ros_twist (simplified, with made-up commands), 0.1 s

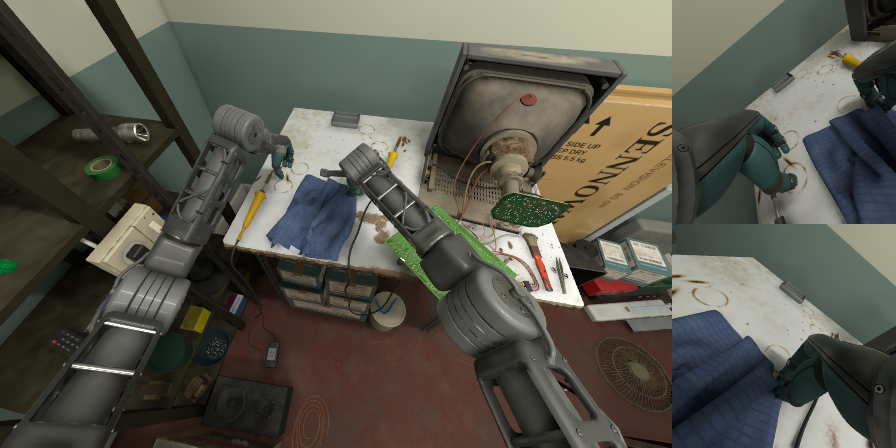R 746 26 765, -1 0 -100, 100 -3 -1, 0, tips 15 38 125, 22 50 125, 4 49 125, -13 47 121. L 730 229 845, 1 0 -100, -99 14 -1, 32, tips 15 -23 124, 21 -70 125, 4 -70 125, -13 -71 122. Base. Head 8 55. Camera 232 10 1320, 57 8 -82, 14 -99 0

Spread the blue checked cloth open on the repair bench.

right_twist: {linear: {x: 0.000, y: -0.015, z: 0.019}, angular: {x: 0.00, y: 0.00, z: 0.00}}
right_gripper: {position: 0.000}
right_thumb: {thumb_x: 0.000, thumb_y: 0.000, thumb_z: 0.000}
right_index: {index_x: 0.000, index_y: 0.000, index_z: 0.000}
right_middle: {middle_x: 0.000, middle_y: 0.000, middle_z: 0.000}
right_ring: {ring_x: 0.000, ring_y: 0.000, ring_z: 0.000}
left_twist: {linear: {x: 0.000, y: 0.000, z: 0.000}, angular: {x: 0.00, y: 0.00, z: 0.00}}
left_gripper: {position: 0.032}
left_thumb: {thumb_x: 0.000, thumb_y: 0.000, thumb_z: 0.000}
left_index: {index_x: 0.000, index_y: 0.000, index_z: 0.000}
left_middle: {middle_x: 0.000, middle_y: 0.000, middle_z: 0.000}
left_ring: {ring_x: 0.000, ring_y: 0.000, ring_z: 0.000}
cmd_vel: {linear: {x: 0.000, y: 0.000}, angular: {z: 0.00}}
head: {pan: 0.00, tilt: 0.00}
